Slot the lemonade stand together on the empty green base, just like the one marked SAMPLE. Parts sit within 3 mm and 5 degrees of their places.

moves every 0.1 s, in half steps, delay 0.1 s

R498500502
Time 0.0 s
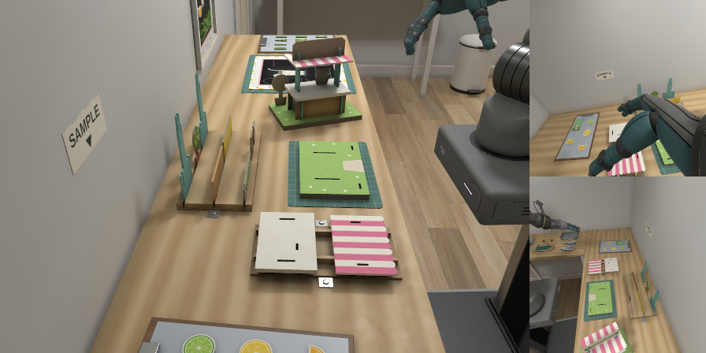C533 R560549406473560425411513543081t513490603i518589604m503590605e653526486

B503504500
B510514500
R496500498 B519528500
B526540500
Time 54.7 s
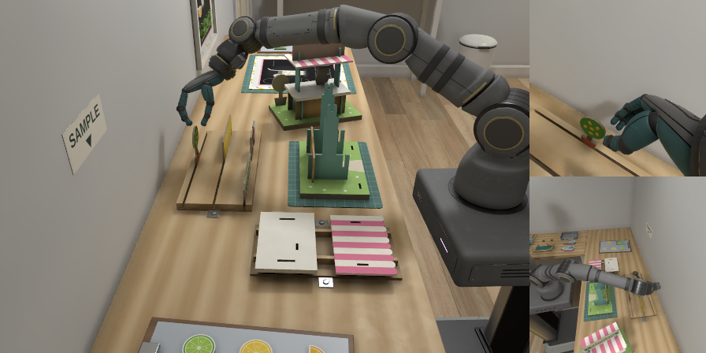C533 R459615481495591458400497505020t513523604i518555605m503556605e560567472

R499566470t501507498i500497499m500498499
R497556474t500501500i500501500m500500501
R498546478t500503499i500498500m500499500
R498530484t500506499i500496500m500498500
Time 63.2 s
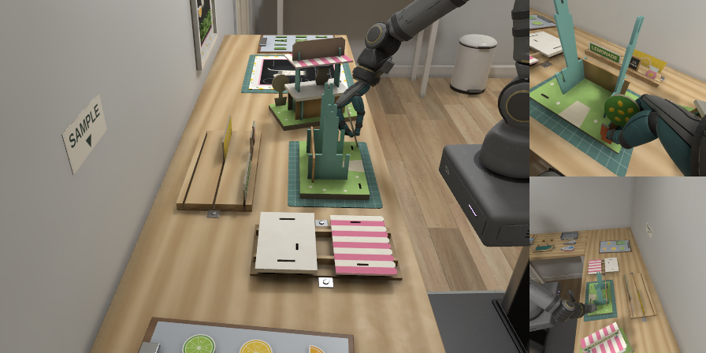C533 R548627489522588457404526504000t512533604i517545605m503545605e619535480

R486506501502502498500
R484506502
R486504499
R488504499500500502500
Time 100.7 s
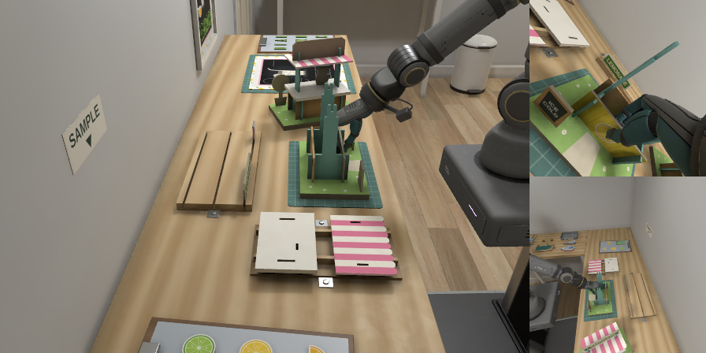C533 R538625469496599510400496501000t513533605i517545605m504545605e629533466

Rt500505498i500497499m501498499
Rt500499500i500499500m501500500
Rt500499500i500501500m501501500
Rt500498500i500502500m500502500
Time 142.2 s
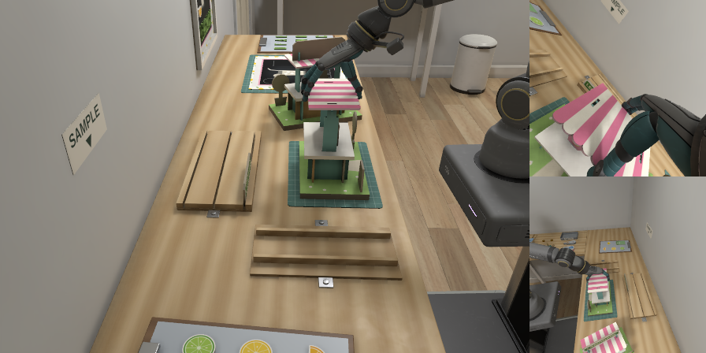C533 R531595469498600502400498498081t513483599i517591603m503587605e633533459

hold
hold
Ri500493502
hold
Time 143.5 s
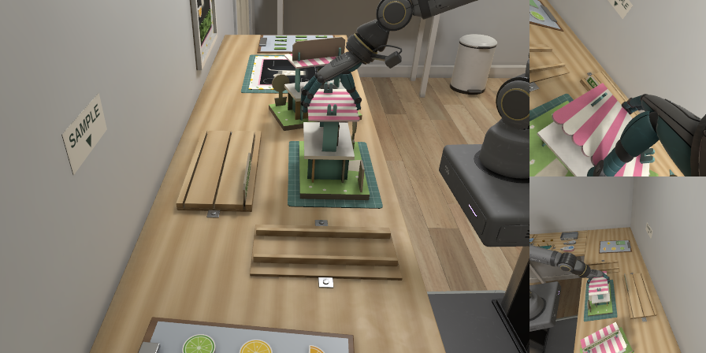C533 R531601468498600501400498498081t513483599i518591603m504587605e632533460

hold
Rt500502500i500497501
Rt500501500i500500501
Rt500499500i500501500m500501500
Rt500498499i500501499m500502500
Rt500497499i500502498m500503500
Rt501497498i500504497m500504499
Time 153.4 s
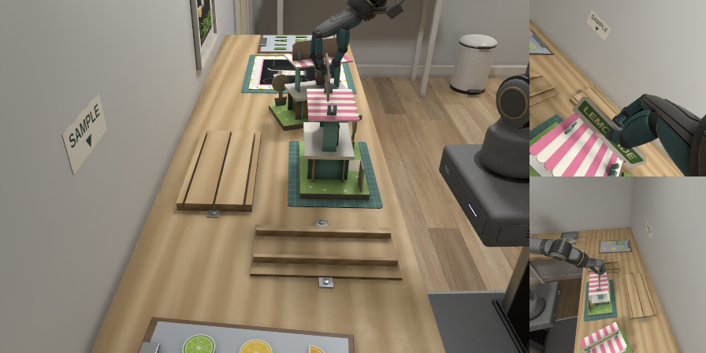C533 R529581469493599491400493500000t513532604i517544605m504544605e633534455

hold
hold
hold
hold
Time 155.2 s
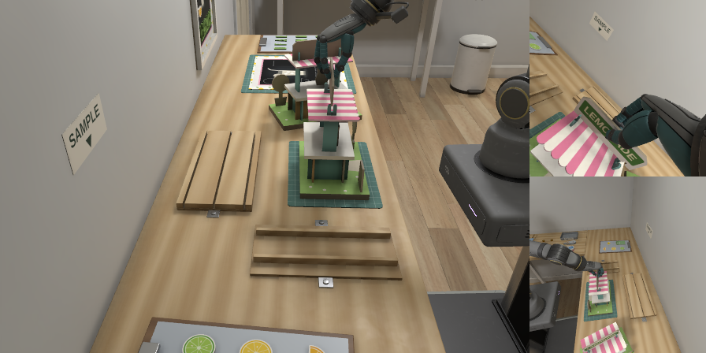C533 R530583470494599490400493497000t514532604i517545605m503543605e634534456

R498524502
R498522502
hold
hold
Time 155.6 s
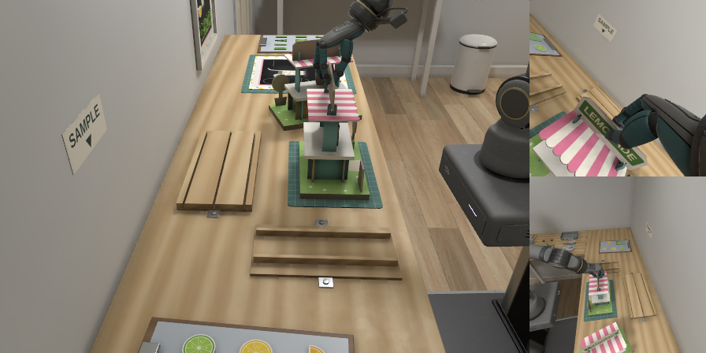C533 R530586470494599488400493494000t514532604i517545605m503543605e633534458

hold
R500500500
hold
Rt499509497m500496498
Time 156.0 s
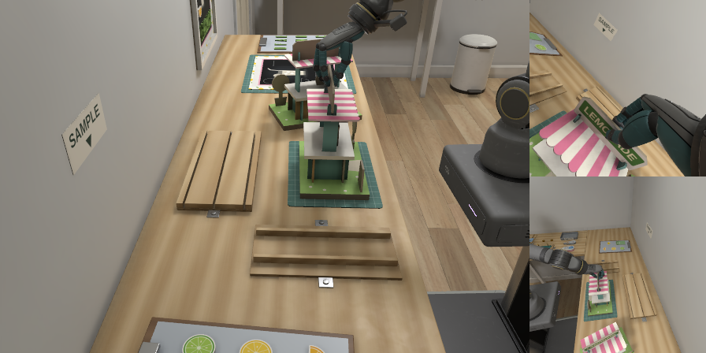C533 R530587470494599488400493494000t514532604i517545605m503543605e633534458

hold
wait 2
R500502502498500502500
R500506502
R500510502
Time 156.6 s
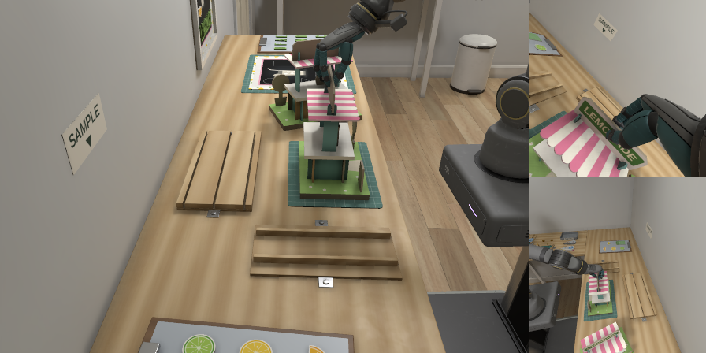C533 R530587470493599487400492494000t513532604i517545605m503543605e634534458

R498512502
R498512500
R498512500
R498510500
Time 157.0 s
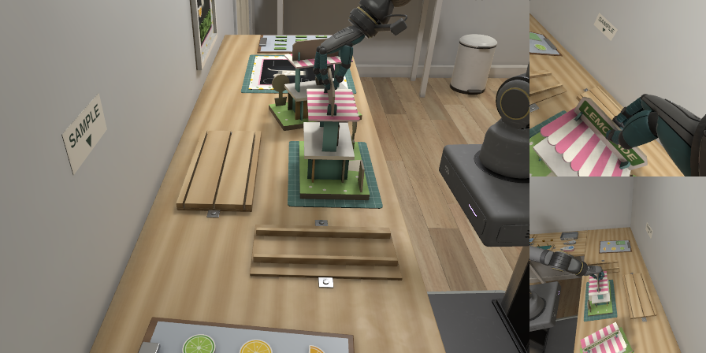C533 R530589470493599487401492494000t513532604i517545605m503543605e634534458

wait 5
Rt500504499i500497499m500498499
Rt500501500i500499500m500499500
Rt500499500i500501500m500501500
Rt500498500i500502500m500502500
Rt500498500i500503500m500503500
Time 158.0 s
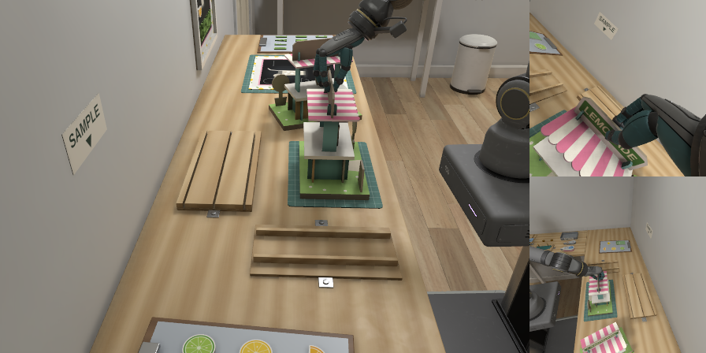C533 R530590470493599487401492494001t513531604i517545606m503544605e633533458

Rt500497500i500503500m500503500
Rt500495500i500506500m500507500
Rt500497500
hold
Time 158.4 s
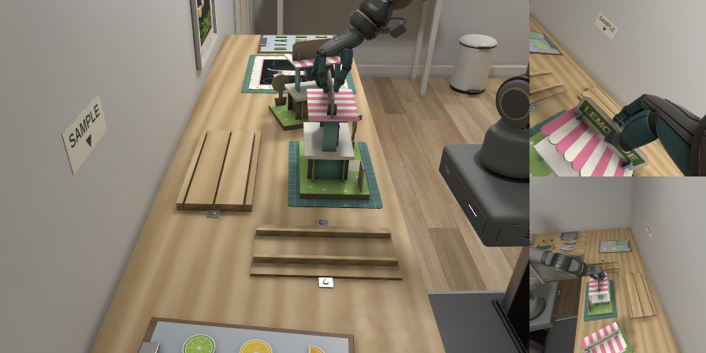C533 R530590470493599487401492494008t513528604i517549606m503548605e633533458

Rm501502500
R500492502t500497500i500503500m501504500
R500476504
R509454507
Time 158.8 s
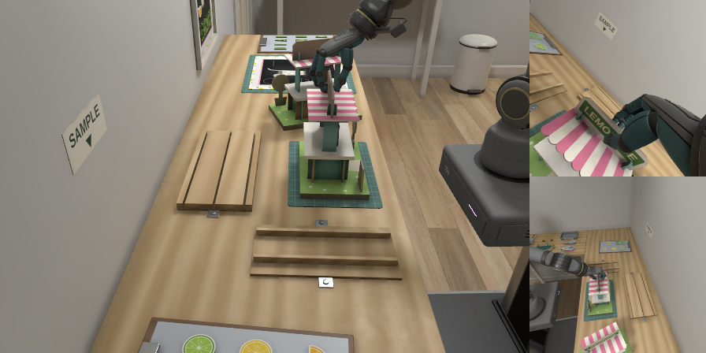C533 R530590470493599487401492494016t513525604i517554606m504554605e633533458

R519434508
R537424506t500495500i500505500m500505500
R555422503t500490500i500511500m500510500e537516450
R562432502e539520448
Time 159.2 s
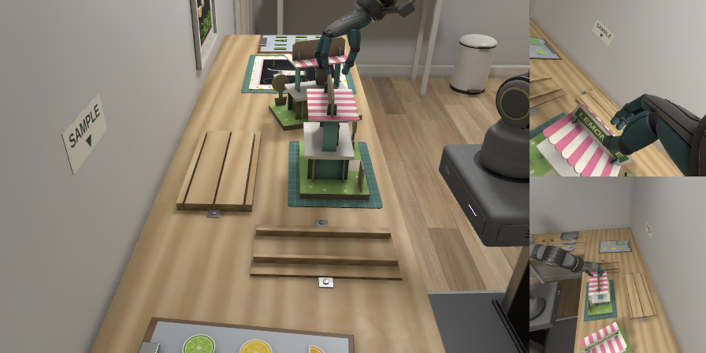C533 R534580471493599487401492494024t513521604i517557606m504558605e636534455

R558448500
R542466500
R522482500500500498500
R508492501
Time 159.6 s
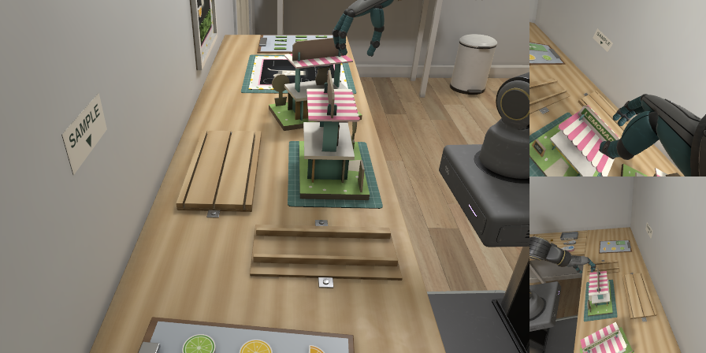C533 R543571470492599487401491494039t513514604i517566606m504565605e642537448

hold
hold
hold
hold
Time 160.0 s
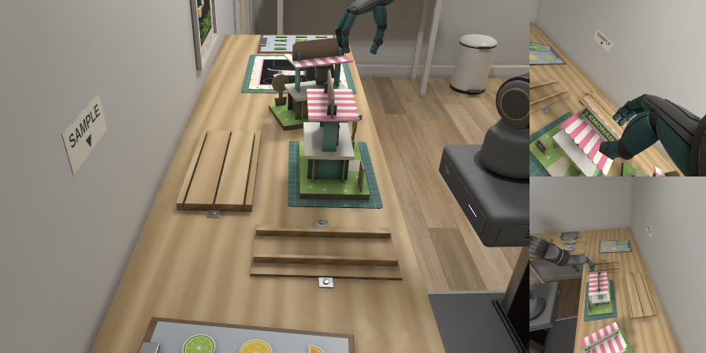C533 R544571470493599487400492494040t513513604i517566606m504565605e642537447

hold
hold
hold
hold
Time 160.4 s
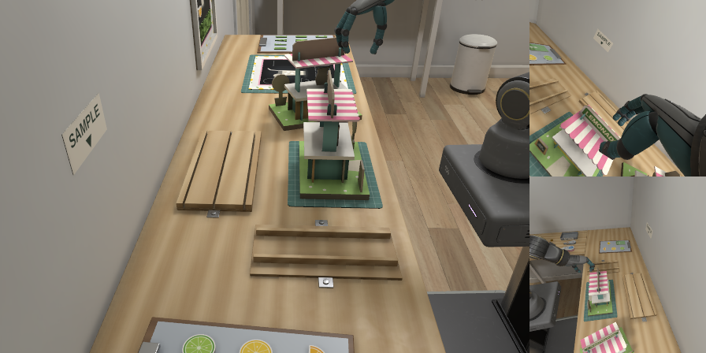C533 R544571470493599487400492494040t513513604i517566606m504565605e642537447

hold
hold
hold
hold
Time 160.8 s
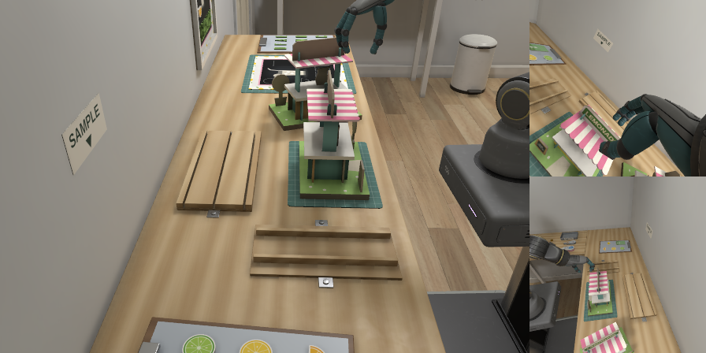C533 R544571470493599487400492494040t513513604i517566606m504565605e642537447

done
